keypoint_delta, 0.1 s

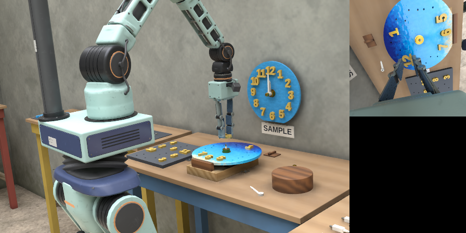R 148 422 1620, -1 100 -1, -75 -1 -67, 29. Base. Camera 535, -2 21 98, 100 8 0

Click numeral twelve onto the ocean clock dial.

R543506488482500484523501522 B500500500
